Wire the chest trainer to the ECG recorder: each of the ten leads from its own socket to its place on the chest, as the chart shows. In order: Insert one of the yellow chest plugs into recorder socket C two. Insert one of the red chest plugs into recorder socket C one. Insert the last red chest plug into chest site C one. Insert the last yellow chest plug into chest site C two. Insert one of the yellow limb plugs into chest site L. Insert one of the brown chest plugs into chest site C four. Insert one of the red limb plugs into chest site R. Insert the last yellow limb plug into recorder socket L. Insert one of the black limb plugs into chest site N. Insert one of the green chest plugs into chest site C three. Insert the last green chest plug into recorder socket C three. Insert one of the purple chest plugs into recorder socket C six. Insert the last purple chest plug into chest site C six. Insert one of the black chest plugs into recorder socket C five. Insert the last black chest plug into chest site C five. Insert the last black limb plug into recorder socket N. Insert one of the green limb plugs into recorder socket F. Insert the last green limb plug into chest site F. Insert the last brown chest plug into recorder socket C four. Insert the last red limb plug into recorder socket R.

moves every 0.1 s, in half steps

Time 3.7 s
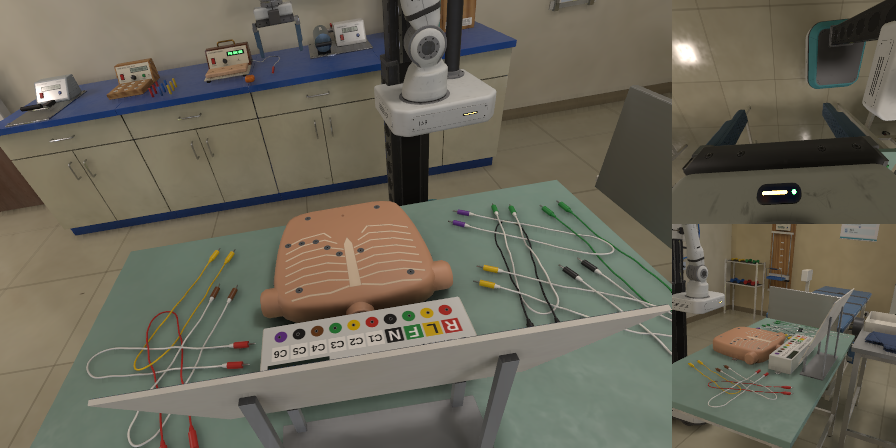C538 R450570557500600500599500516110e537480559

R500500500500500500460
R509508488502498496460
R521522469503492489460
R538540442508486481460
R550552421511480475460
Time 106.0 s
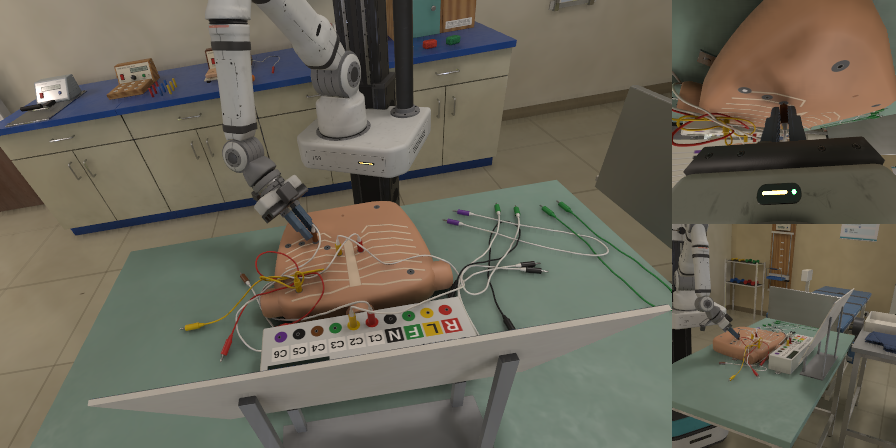C538 R471631407555572458561499579011e455501458

hold
R504510498
R504510498502500500500
R504506498500500498500
hold
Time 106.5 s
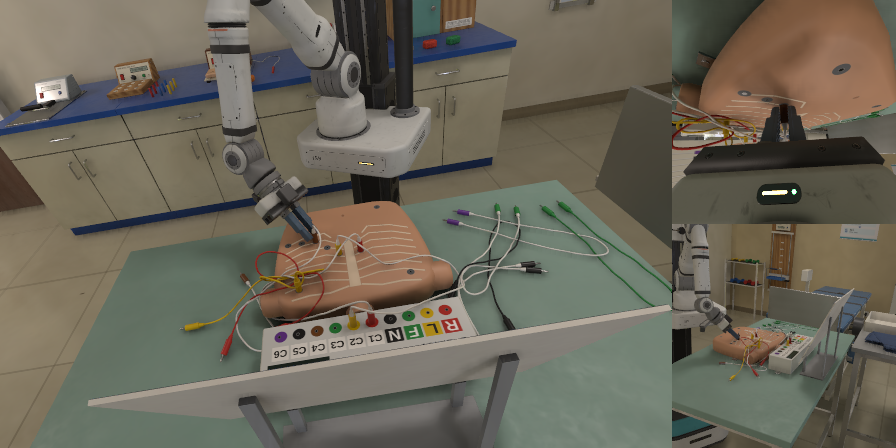C538 R471631407556571457561499579011e454502458

R502506498500500498500
R502508498
hold
R502508498500500500500
R502510500
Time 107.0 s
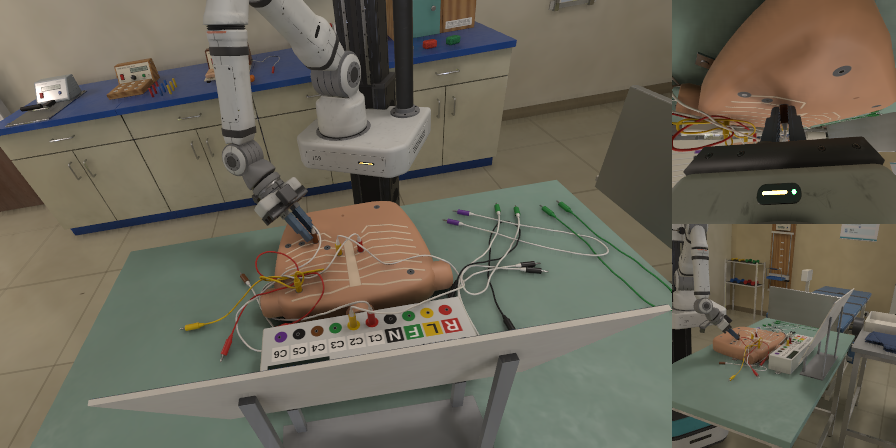C538 R471632407557570457561499579011e454503457

R502510498500500500500
R504512498
R504512498500500500500
R504510498
R500500498
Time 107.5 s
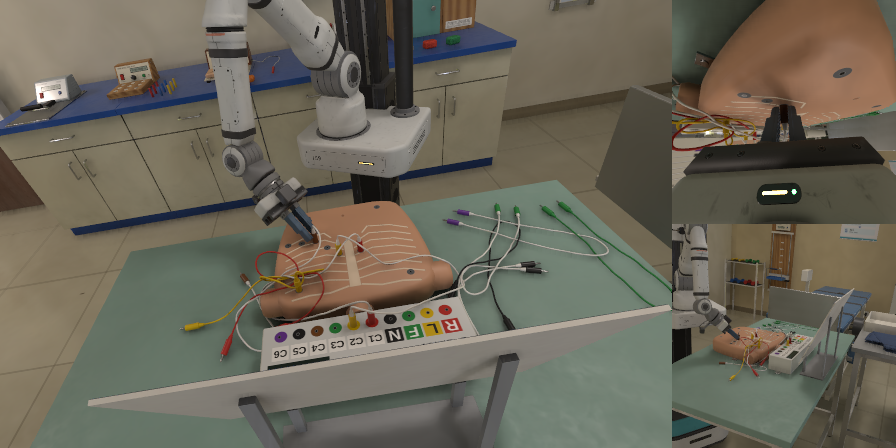C538 R471632407558569456561499579011e453503457

hold
hold
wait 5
R500498498498500500513
hold
hold
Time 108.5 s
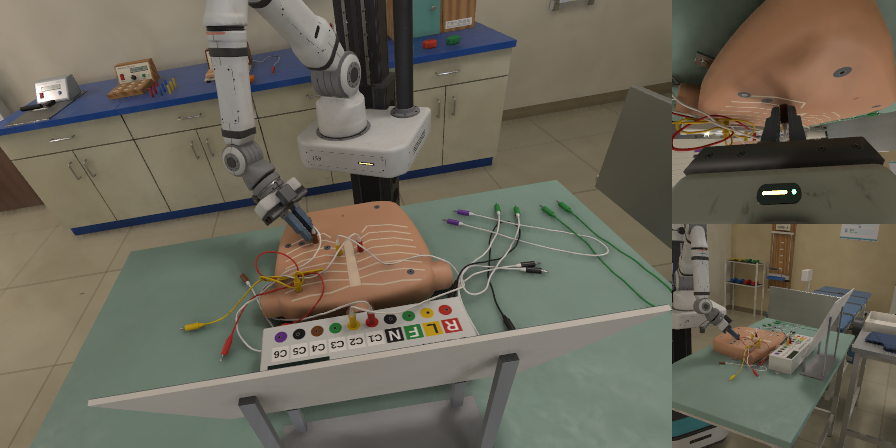C538 R471632407558569456561499579012e453503457

hold
hold
hold
R492492506
R480476517
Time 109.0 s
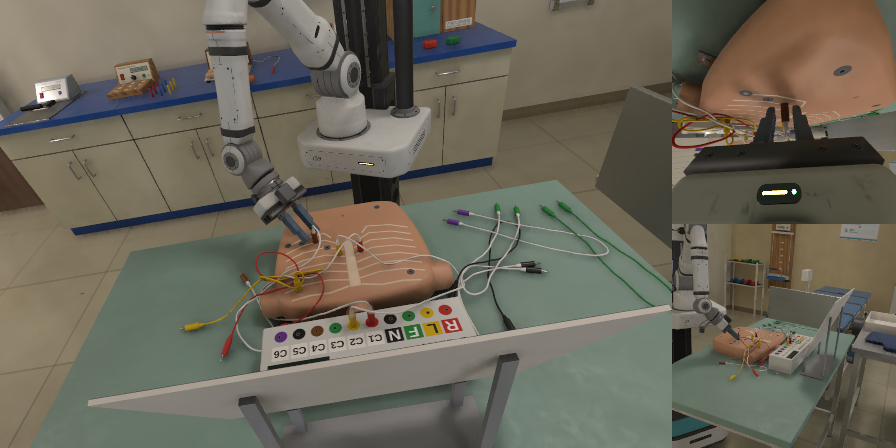C538 R470630407558569456561500579024e453503458

R461452531500502498500
R445432543
R437424542500496504500
R439428530498484514500
R450440505495472526500
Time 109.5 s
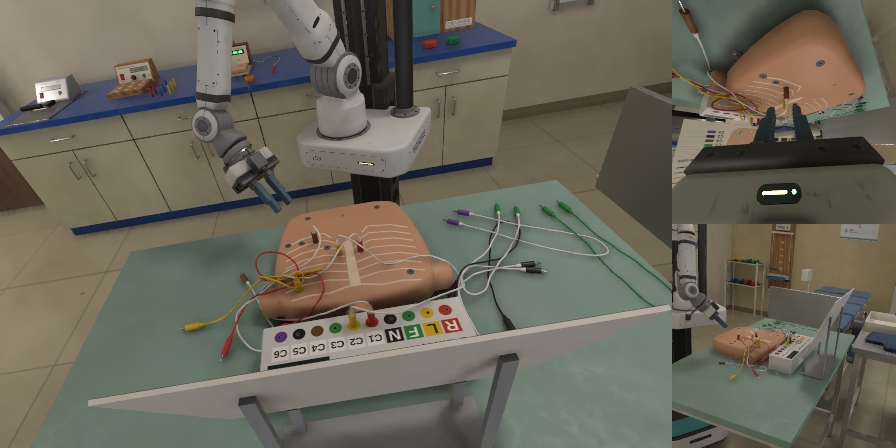C538 R456614415556572459556504583024e454493474

R461456479491460536500
R473470459489452544500
R477480447487450546500
R479484443487450546500
R478488439489450546500
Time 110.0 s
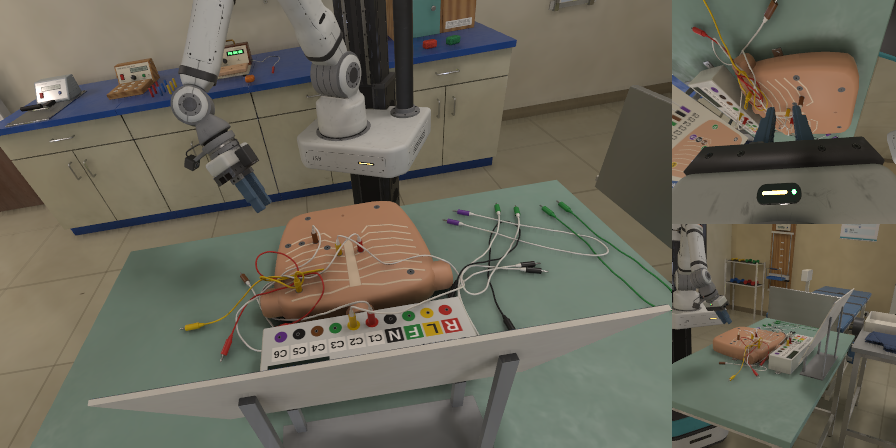C538 R449607404540587471511527596024e462489475

R478492435489448548500
R476494433489448548500
R476496431489450546500
R476500429491450546500
R476504427491448546500
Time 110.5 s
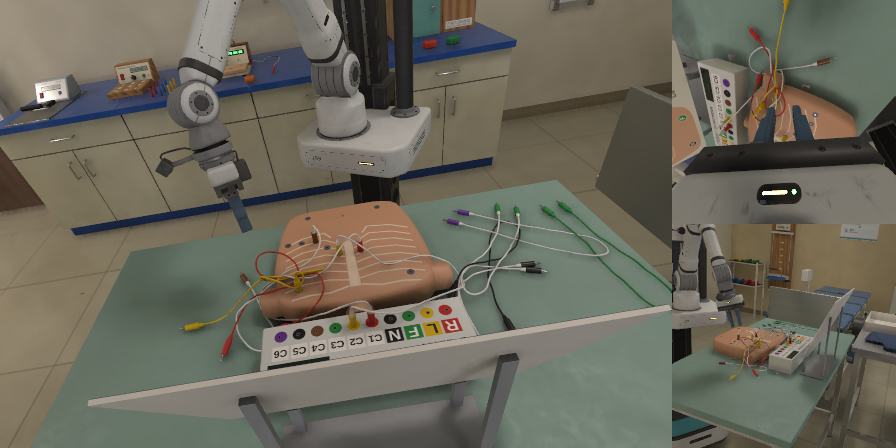C538 R443607386513596476456528586024e467492467

R474506427491448546500
R474510427493448544500
R474514427495448544500
R474530429495450542500
R476550433495452540500
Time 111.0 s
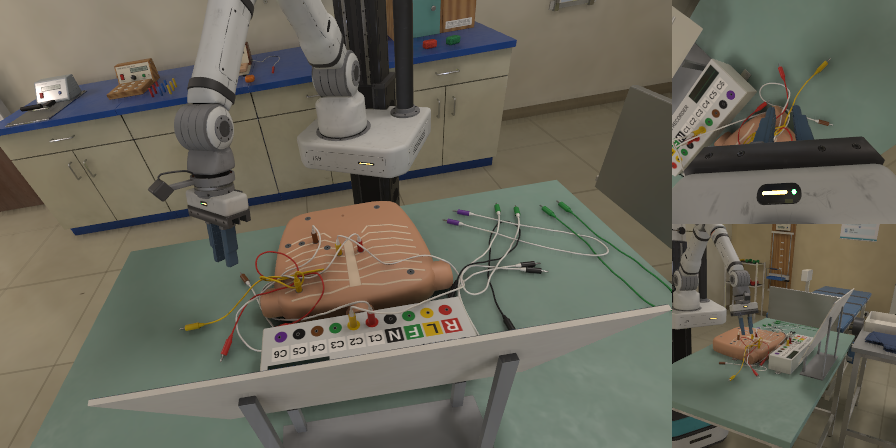C538 R437611368488595471416506554024e469498456

R481576444497464530500
R487598460498480516500
R489600476
R492584484
R494552488
